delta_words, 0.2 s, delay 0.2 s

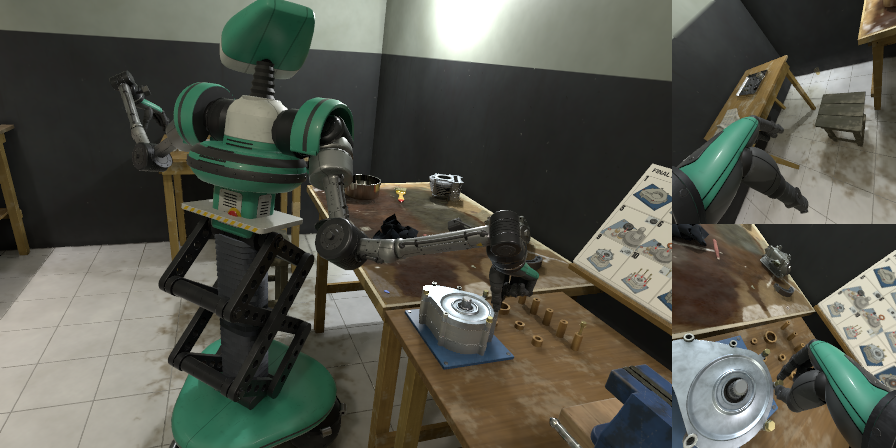R 370 475 740, 0 100 0, 70 0 72, 0, tips 13 37 124, 17 57 126, 6 45 72, -10 40 64, -22 40 57. L -686 355 1649, 0 100 0, -50 0 -86, 96, tips 15 12 123, 21 -106 124, 4 -106 125, -13 -107 122, -28 -104 102. Base. Camera 581, 2 39 92, 100 -6 0

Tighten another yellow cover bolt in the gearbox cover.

R near 1 open 6t503495500i498505500m500500500r500500500l500500499 L right 0 B500500500
